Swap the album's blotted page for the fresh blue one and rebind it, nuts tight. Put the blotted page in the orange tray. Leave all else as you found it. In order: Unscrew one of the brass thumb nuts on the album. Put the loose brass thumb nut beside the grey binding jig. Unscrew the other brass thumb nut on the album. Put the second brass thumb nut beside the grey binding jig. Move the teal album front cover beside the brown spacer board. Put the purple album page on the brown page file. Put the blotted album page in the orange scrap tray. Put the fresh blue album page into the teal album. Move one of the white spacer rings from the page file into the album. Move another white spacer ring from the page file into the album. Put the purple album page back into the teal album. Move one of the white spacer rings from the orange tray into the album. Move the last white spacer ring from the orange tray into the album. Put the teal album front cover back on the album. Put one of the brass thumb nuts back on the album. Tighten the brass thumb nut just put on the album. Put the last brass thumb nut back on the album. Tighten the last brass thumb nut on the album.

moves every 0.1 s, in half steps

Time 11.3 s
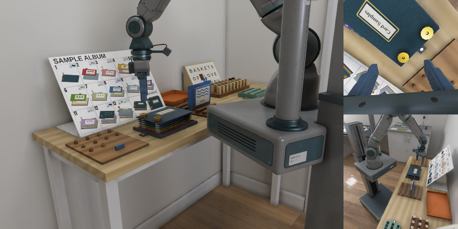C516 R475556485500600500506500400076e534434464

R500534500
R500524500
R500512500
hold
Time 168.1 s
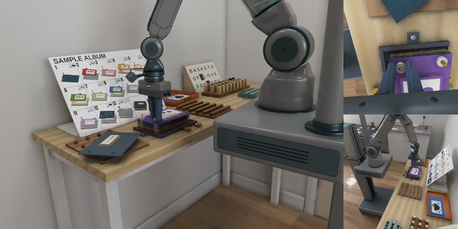C516 R485571472499600500427500569017e530436470

R500512500
R500512500
R500500500
hold
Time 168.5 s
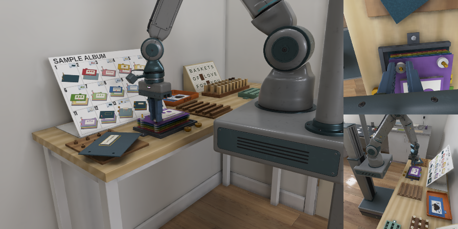C516 R485571472499600500427499569017e530436470

hold
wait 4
R501500502
R501502502
R499502503
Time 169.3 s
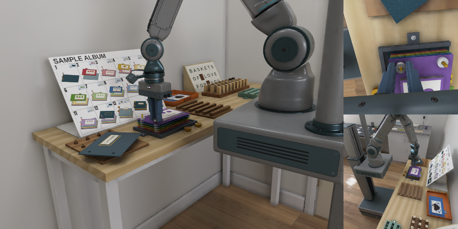C516 R485571472499600500427500569017e530436470

R499502503
R499502503
R500504500
R502508499
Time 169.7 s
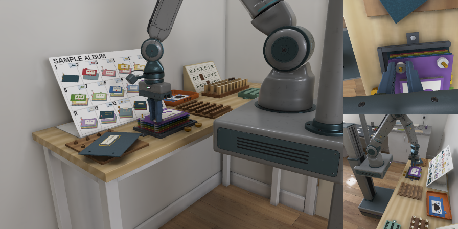C516 R485572472499600500427500569017e529437471

R502508499
R500506500
hold
hold
